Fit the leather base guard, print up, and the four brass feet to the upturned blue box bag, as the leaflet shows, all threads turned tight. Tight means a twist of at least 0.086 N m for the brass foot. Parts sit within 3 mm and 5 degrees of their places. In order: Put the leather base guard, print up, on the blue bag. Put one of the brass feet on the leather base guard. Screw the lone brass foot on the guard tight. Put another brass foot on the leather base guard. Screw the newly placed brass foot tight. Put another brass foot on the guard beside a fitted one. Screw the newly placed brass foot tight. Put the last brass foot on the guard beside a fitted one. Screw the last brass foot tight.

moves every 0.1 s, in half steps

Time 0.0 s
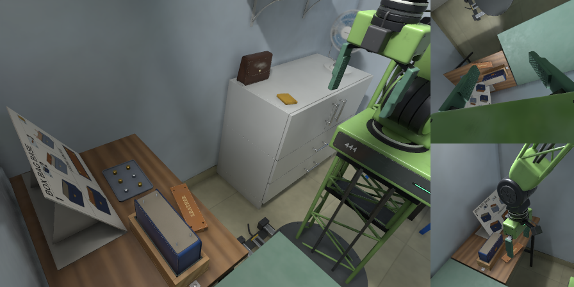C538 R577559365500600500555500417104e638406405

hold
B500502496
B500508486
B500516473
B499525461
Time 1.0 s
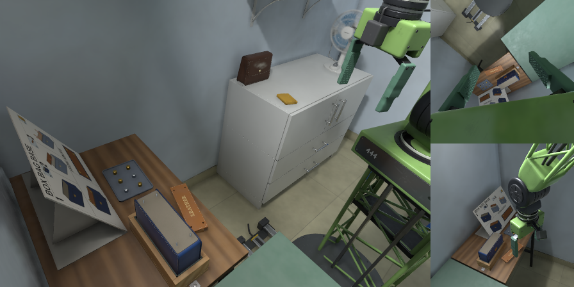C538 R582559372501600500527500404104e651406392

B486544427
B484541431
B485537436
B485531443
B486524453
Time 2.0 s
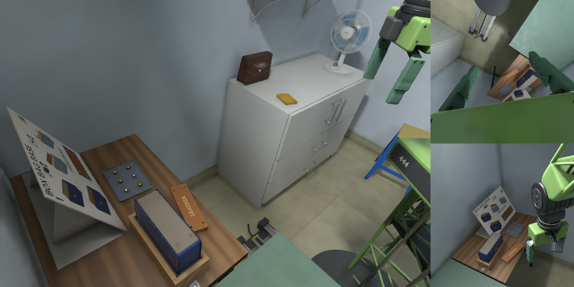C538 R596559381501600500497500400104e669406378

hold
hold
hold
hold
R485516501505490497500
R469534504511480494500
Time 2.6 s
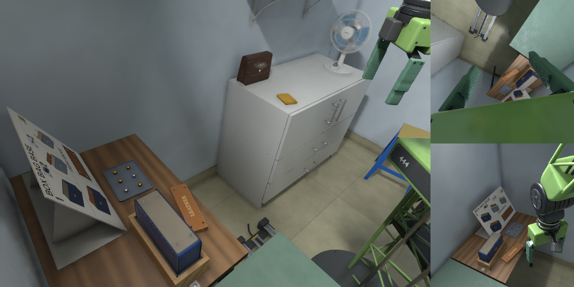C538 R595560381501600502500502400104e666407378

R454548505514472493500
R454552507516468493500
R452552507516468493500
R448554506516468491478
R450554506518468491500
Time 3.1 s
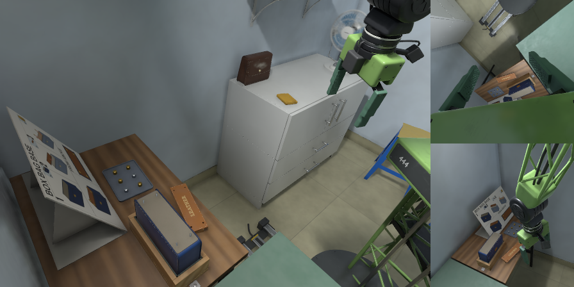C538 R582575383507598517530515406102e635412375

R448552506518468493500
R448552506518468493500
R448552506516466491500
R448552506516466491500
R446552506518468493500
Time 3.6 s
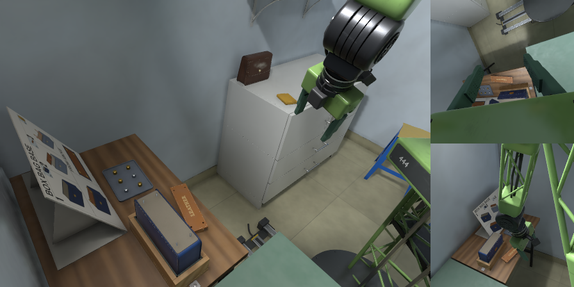C538 R566591384506593537562526426082e601426366

R446552506518468493500
R446552506518468493500
R446550506518468493500
R446550506516466491500
R446550506516466491500
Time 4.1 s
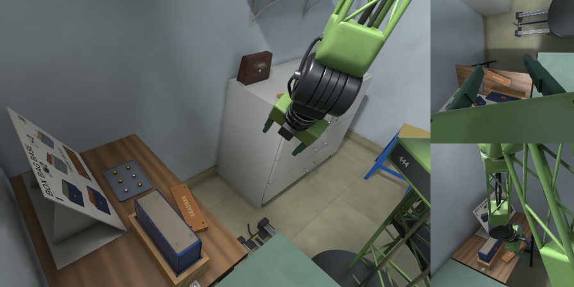C538 R552604386500586551582530450082e582438359

R444552505518468493500
R446550506518468493500
R444550505518466493500
R444550505518466493500
R444552503518468491500
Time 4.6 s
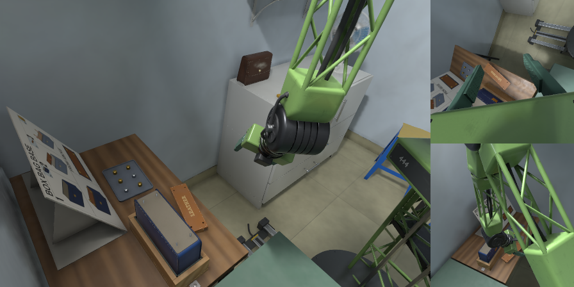C538 R536618387488577562595528484082e562455351

R444552503518468491500
R444550503516466493500
R446550504516466493500
R444552503518468493500
R444554503518468493500
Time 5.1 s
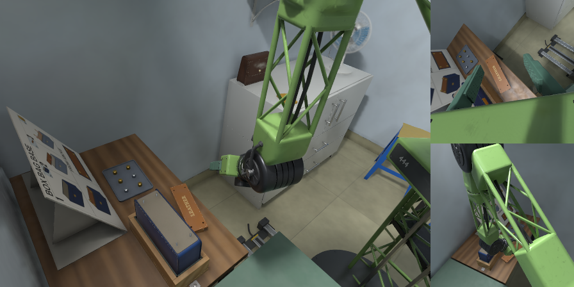C538 R521633387473568568596520518082e545475346

R446554504518466491500
R447552502518466491500
R447554500516466493500
R449556500516468493500
R453556503516468493500
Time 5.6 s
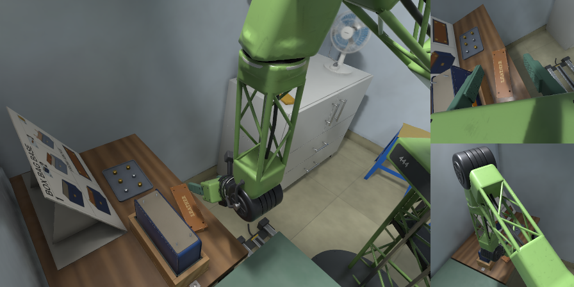C538 R506649387457560567587507550082e532495344

R459558500513474494500
R465554499509482496500
R476540499
R485526501502498500500
R494514501
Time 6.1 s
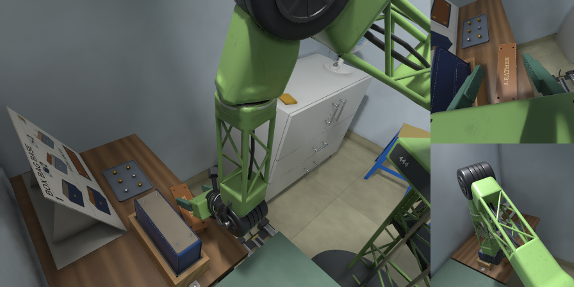C538 R498662387450557565579500562082e524510344

R496508499
hold
hold
R496516509
R492532519
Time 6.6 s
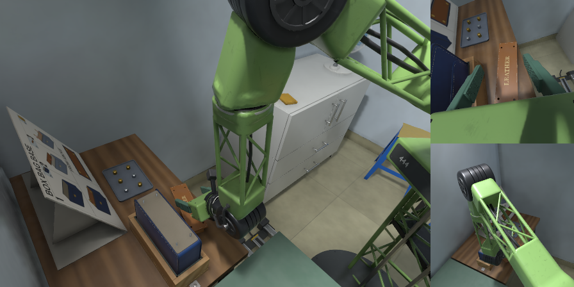C538 R497664387449557565579500562082e523512345

R490538520500498500500
R492536519
R495532515
R496532509
R497528504
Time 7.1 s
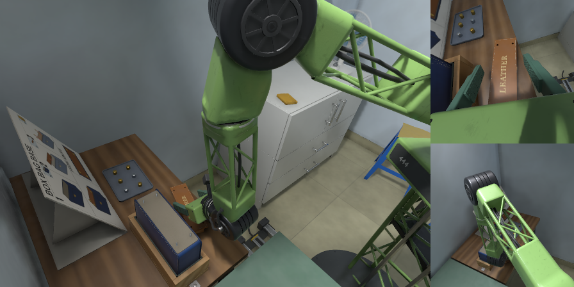C538 R495674392449557564578500562082e518522349

R498522500
R498518500
R500514500
hold
hold
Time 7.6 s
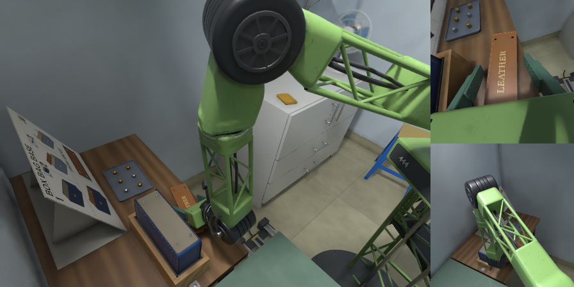C538 R494678392449557564578500562082e517527349

R500500500500500500468
hold
hold
hold
hold
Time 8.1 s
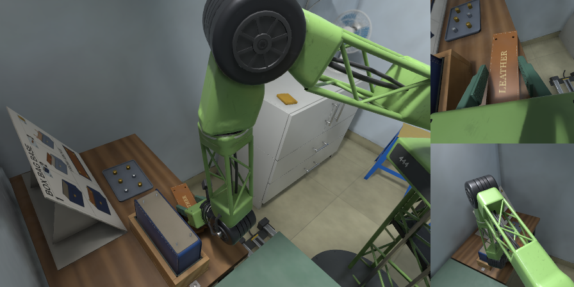C538 R494678392449557564578500562060e517527349

hold
hold
hold
R500486500
R500466500
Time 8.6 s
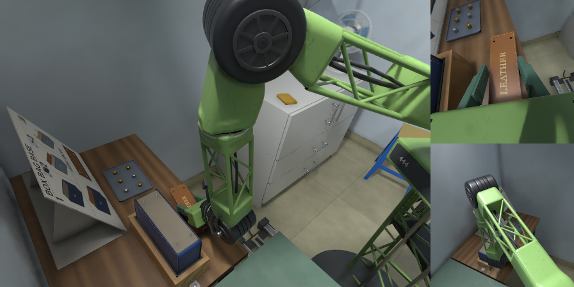C538 R494677392449557564578500562058e517526349

R500440498500498500500
R498424498500494500500
R496408497500490500500
R498400498500486500500
R499398485500484500500
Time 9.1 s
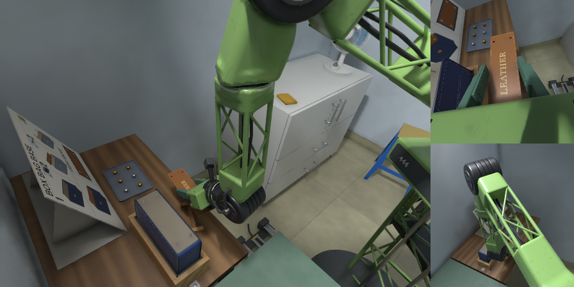C538 R494655391444557560573500568058e526503352

R498406469500484500500
R499434443500484500500
R501466423500484500500
R502488419500488500500
R501496431500490500500
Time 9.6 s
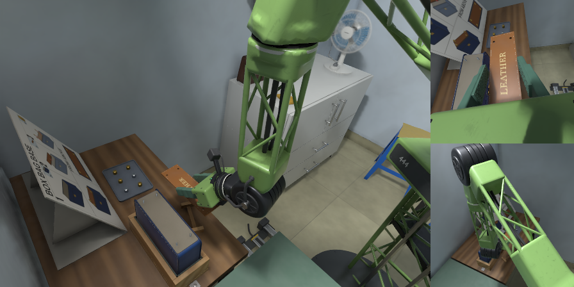C538 R494640375436557552563500578058e537488343

R501500453
R502500472
R501500484
R500500490
hold
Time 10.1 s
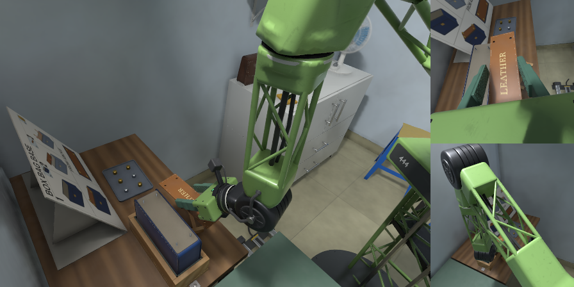C538 R495640367435557550561500579058e538488336

hold
hold
hold
R487500491500502502500
R473500480499504504500
R461502470497508504500
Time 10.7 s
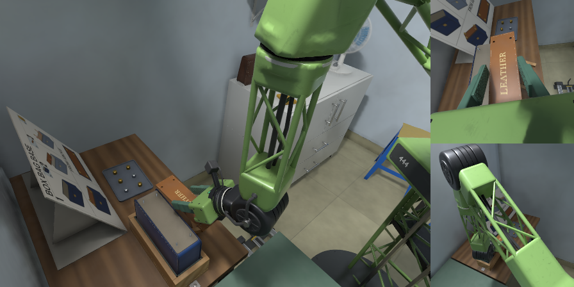C538 R492640365435557551562501578058e539488334

R456502465497508504500
R458504467497508504500
R465508473
R477512483500502502500
R488512489
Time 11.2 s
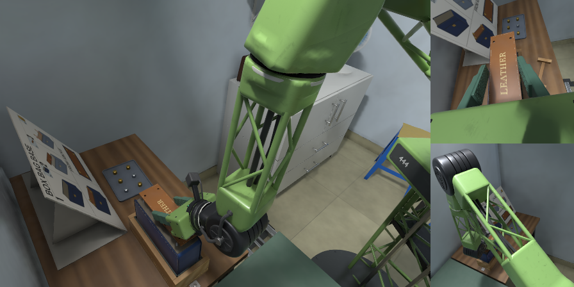C538 R482642357437556554567504574058e538492329

R495508495
R498504498
hold
R500502500
hold
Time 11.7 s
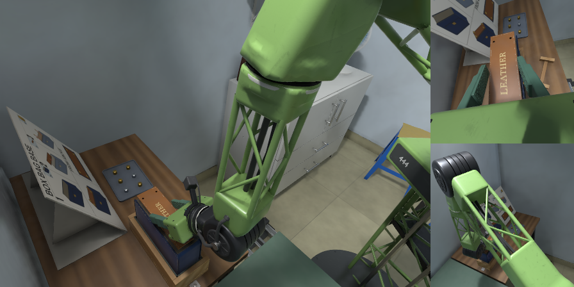C538 R481643356437556554567504574058e538493328

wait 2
R500502500
R500504500500502500500
R500506500
R500508500
R500508500
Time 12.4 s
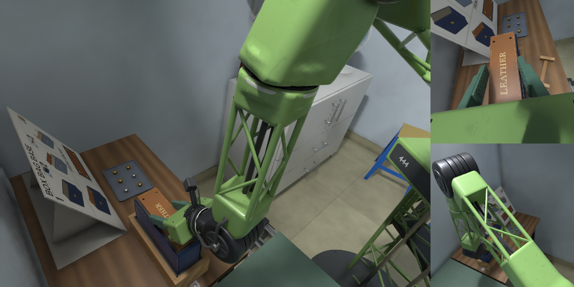C538 R481644356437556554567504574058e537495328

R500508500
R500506500
R500506500
R500506500
R500506500
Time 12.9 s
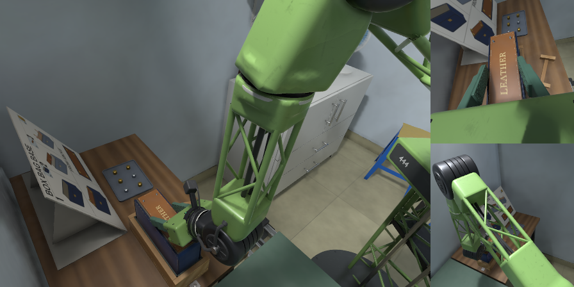C538 R481646356437556554567504574058e536496327

R500500500
hold
hold
R498500500
hold
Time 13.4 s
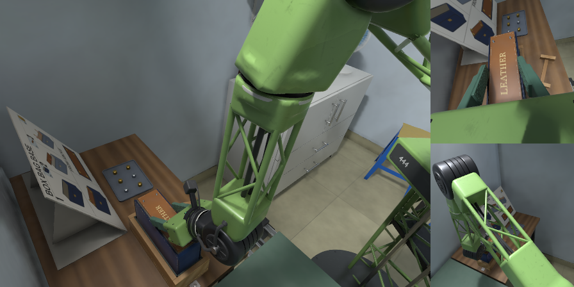C538 R481646356437556554567504574057e536496327

hold
R500500500500500500510
R500500500498500500508
hold
hold
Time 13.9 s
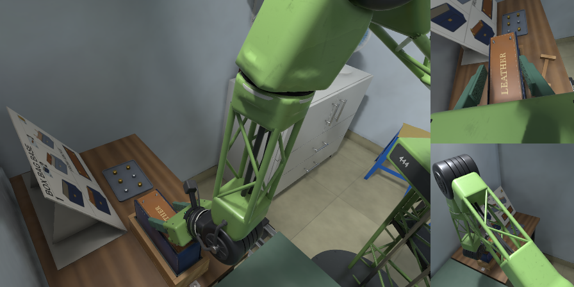C538 R481646356437556554567505574065e536496328

hold
hold
R500480502
R497458505502502502500
R490452529505510495500
R478462551509518485500
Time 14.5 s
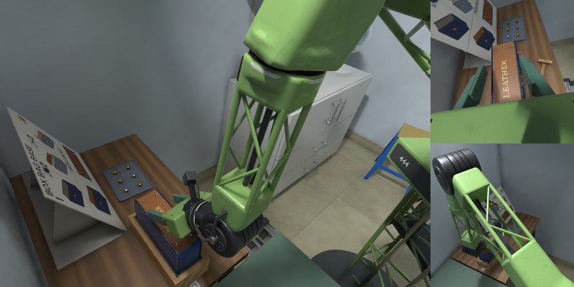C538 R480639359440556557570502572066e539490330

R470478568508524479500
R471494572503526476464
R469502573497526475500
R469504575493524474500
R469504573489522475500
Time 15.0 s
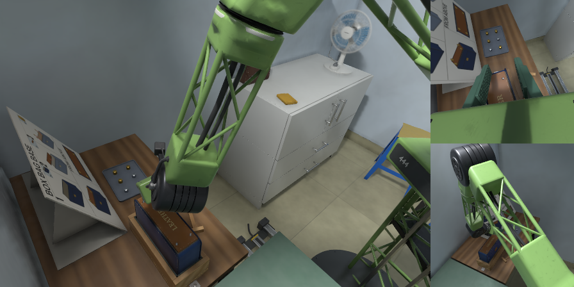C538 R472637379469566568583484554040e536488345

R468506571482520478500
R466506571478518479500
R464508570473514480500
R464516566468512486500
R465522564467510489500
